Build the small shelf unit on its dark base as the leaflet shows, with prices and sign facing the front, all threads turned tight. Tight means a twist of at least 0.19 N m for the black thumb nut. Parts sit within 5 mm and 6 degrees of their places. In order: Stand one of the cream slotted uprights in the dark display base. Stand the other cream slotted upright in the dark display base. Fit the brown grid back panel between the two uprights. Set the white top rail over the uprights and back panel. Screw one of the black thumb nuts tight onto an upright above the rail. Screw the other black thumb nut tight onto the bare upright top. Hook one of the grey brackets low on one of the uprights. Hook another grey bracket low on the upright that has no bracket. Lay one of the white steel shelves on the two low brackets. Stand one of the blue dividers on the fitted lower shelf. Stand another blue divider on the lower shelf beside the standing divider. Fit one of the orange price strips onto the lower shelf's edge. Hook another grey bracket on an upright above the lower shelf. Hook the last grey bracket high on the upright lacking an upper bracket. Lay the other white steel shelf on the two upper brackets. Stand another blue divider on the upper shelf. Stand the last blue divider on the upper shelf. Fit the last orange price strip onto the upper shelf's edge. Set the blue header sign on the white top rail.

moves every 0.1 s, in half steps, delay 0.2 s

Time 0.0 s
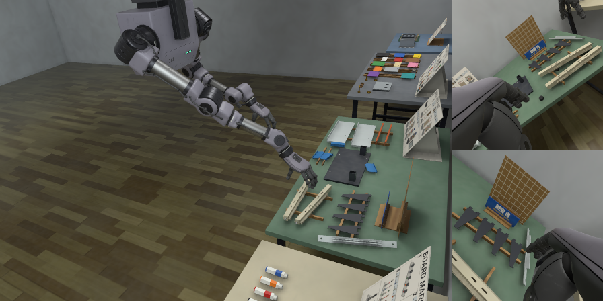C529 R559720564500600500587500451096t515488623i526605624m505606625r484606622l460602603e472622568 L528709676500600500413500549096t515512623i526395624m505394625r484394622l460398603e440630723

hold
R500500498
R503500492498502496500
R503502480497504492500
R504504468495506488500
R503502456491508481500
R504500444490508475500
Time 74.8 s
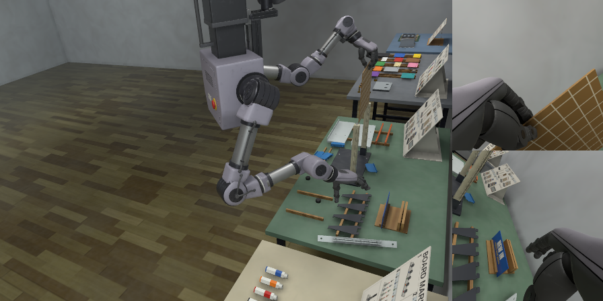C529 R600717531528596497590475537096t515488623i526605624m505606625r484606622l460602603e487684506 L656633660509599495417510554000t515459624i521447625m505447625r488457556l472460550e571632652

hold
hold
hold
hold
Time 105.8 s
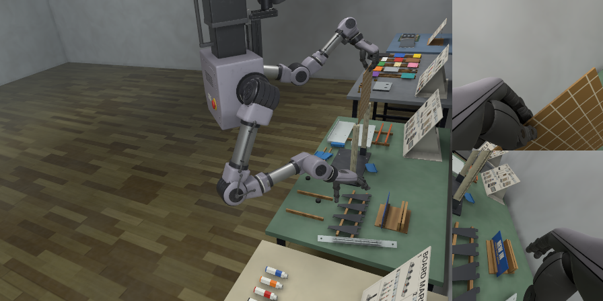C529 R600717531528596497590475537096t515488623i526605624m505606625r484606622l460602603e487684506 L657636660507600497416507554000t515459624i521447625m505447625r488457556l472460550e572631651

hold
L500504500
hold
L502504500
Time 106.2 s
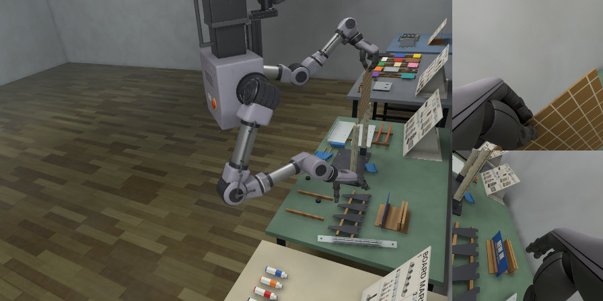C529 R600717531528596497590475537096t515488623i526605624m505606625r484606622l460602603e487684506 L657636660507600497416508554000t515459624i521447625m505447625r488457556l472460550e572631651

hold
L500500500
hold
hold
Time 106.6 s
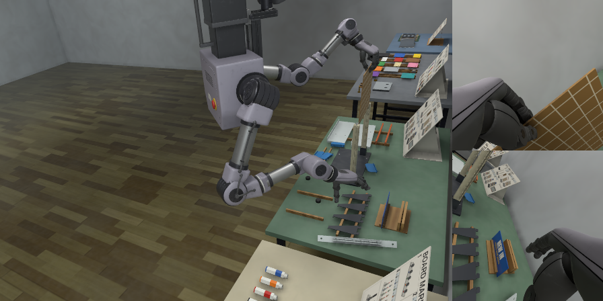C529 R600717531528596497590475537096t515488623i526605624m505606625r484606622l460602603e487684506 L657637660507600497416508554000t515459624i521447625m505447625r488457556l472460550e571632651

L498502500
L496506500500500498500
L494512500
L494518500500500498500
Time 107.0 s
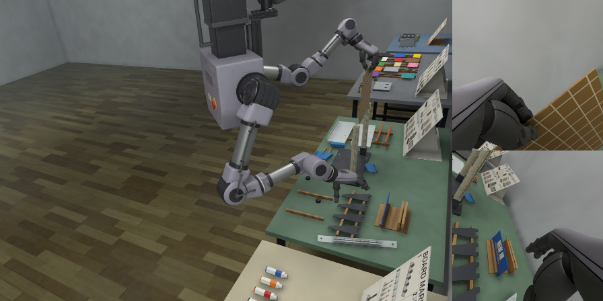C529 R600717531528596497589475537096t515488623i526605624m505606625r484606622l460602603e487684506 L657637660507600497416508554000t515459624i521447625m505447625r488457556l472460550e571632651

L496530500
L498544500
L500556500
L500564500
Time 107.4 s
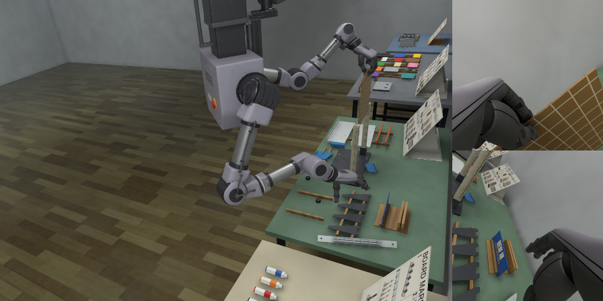C529 R600717531528596497590475537096t515488623i526605624m505606625r484606622l460602603e487684506 L656642660509600497416509554000t515459624i521447625m505447625r488457556l472460550e570637651

L500570500
L500576500
L500578500
L500576500
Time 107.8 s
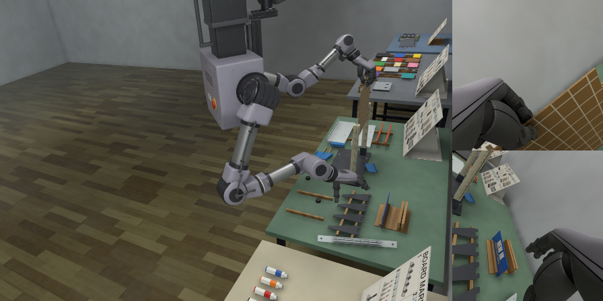C529 R600717531528596497590475537096t515488623i526605624m505606625r484606622l460602603e487684506 L656657660508600497416509554000t515459624i521447625m505447625r488457556l472460550e567644650

L500576500
L500576500
L500578500
L500578500
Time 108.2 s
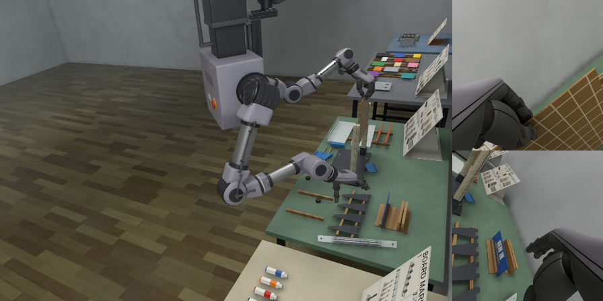C529 R600717531528596497590475537096t515488623i526605624m505606625r484606622l460602603e487684506 L656673660508600497416509554000t515459624i521447625m505447625r488457556l472460550e563652649

L500574500
L500572500
L500562500
L500550500
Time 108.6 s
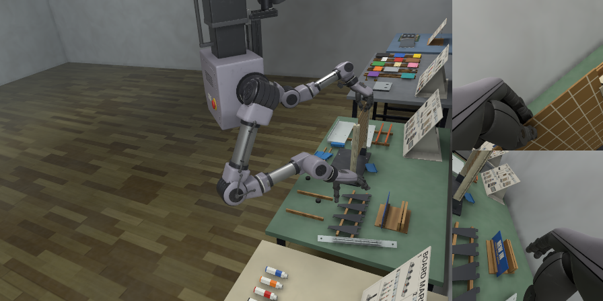C529 R600717531528596497590475537096t515488623i526605624m505606625r484606622l460602603e487684506 L656690660508600497416509554000t515459624i521447625m505447625r488457556l472460550e560657648

L500538500
L500524500
L500514500
L500508500
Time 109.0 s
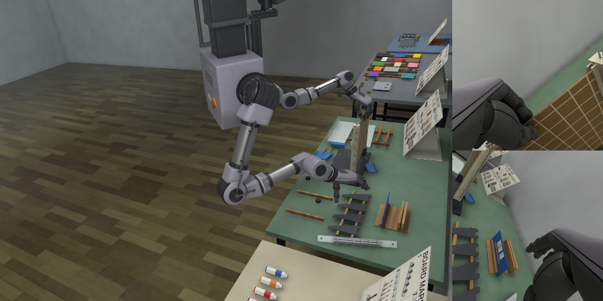C529 R600717531528596497590475537096t515488623i526605624m505606625r484606622l460602603e487684506 L656700660508600497416509554000t515459624i521447625m505447625r488457556l472460550e558659648

L500504500
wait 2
Lt503486495i499511496m500506497
Lt501500500i500501500m500501500
Lt500501500i500499500m500499500
hold
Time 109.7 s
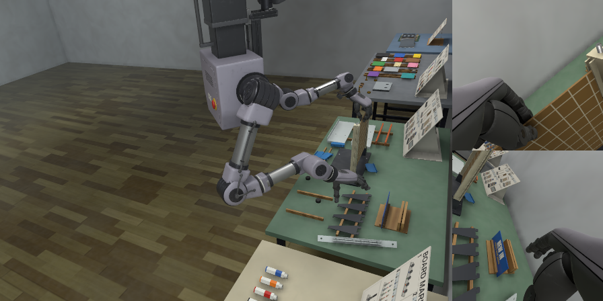C529 R600717531528596497589475537096t515488623i526605624m505606625r484606622l460602603e487684506 L656701660508600497416509553000t515460624i521447625m505447625r488457556l472460550e558660648

Lt500500499i500499499m500499499
Lm500499500
Lt500504500i500495500m500495500
Lt500509500i501490500m500491500r500502504l500501504
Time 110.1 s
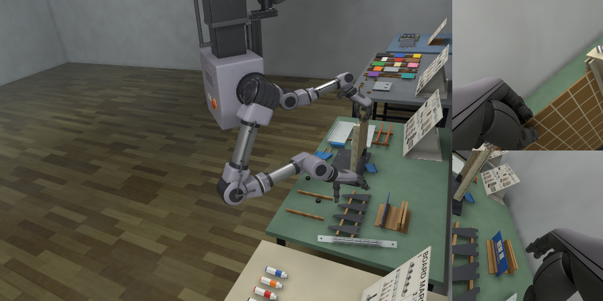C529 R600717531528596497589475537096t515488623i526605624m505606625r484606622l460602603e487684506 L656701660508600497416509554002t515462624i521445625m505445625r488457556l472460550e558660648

Lt500511500i501489500m500490500r500501505l500501505
Li501493500m500493500r500501505l500501505
Lt500504500r500501505l500501504
Lr500501505l500501504
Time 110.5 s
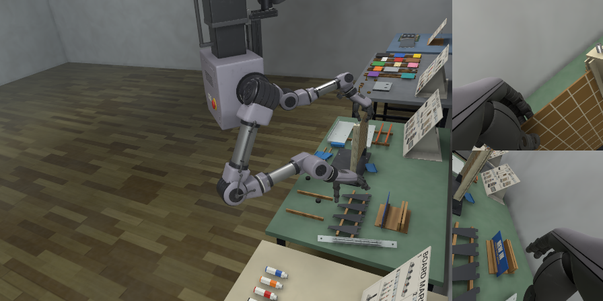C529 R600717531528596497589475537096t515488623i526605624m505606625r484606622l460602603e487684506 L656701660508600497416509554021t515471624i522435625m505436625r488458560l473461554e558660648

L500496500r500501504l500501503
L500490500r500501502
L500482500
L498470502
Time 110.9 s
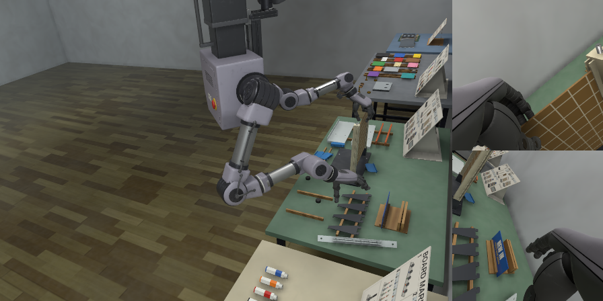C529 R600717531528596497589475537096t515488623i526605624m505606625r484606622l460602603e487684506 L656701660508600497416509554025t515473624i522433625m505434625r489459565l473462559e558660648

L496466502
L498468502
L498478500
hold
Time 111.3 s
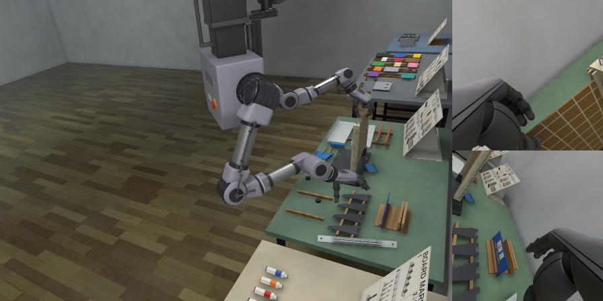C529 R600717531528596497589475537096t515488623i526605624m505606625r484606622l460602603e487684506 L655695660508600497416509554025t515473624i522433625m505434625r489460566l473462559e558659648

hold
L500500500
hold
hold
hold
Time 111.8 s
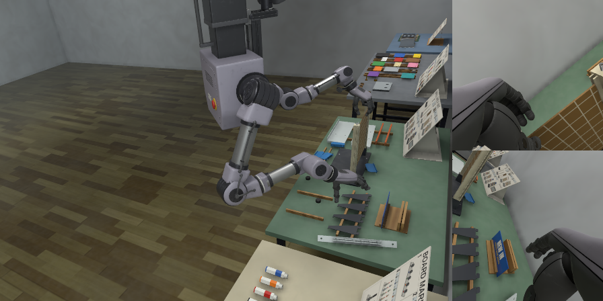C529 R600717531528596497589475537096t515488623i526605624m505606625r484606622l460602603e487684506 L655693660508600497416509554025t515473624i522433625m505434625r489460566l473462559e558659648

Rr500499500
Rr502480500l502492504
Rr504448487l508464505
Rr505438457l512440485
Rr503460448l510448457
Rr500487462l505474455
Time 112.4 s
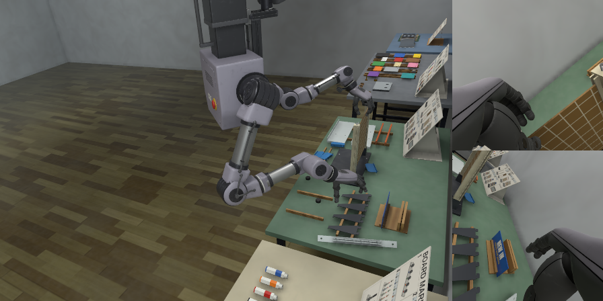C529 R600717531528596497589475537096t515488623i526605624m505606625r487566616l466576610e487684506 L655693660508600497416509554025t515473624i522433625m505434625r489460566l473462559e558659648

Rr500499484
Rr500500495l500501491
Rt500501501i500499501m500498500l500501496 L496500502
R502504498502506502500t500505501i500495501m500495500 L481496507500496498500
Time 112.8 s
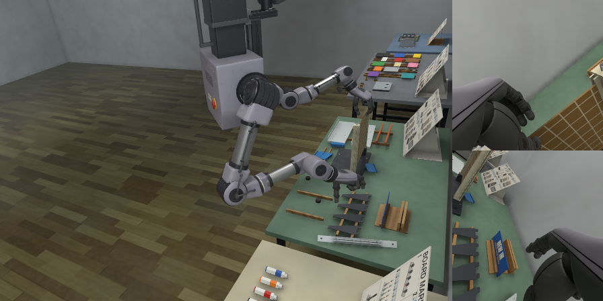C529 R600717531528596497590475537096t515488623i526605624m505606625r489540568l473536563e487684506 L655693660508600497416509554025t515473624i522433625m505434625r489460566l473462559e558659648

R504510494506512504500t500508501i499492501m500492500 L463492513500490496500
R505516492509520509500t500510501i499491500m500490500 L438496520500484496500
R507520488511524511500t500510500i500495498m500489500 L420506523500480496500
R507524488511528513500t500510500i500497498m500489500 L406520526502478496500
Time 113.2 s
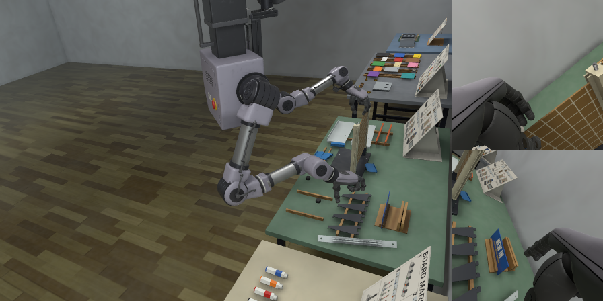C529 R601719531525597498592476531088t515494624i525596627m505600625r489540567l473537560e487684507 L650691662511599498414510549025t515473624i522433625m505434625r489460566l473462559e555664648

R507526486511532513500t500510500i500496499m500489500 L396530525502476496500
R507524486513532513500t500511500i499493500m500489500 L394538523502476494500
R507526486513532513500t500511500i499490500m500489500 L396542521502476494500
R509526485513534513500t500511500i499490500m500489500 L394544519502476494500
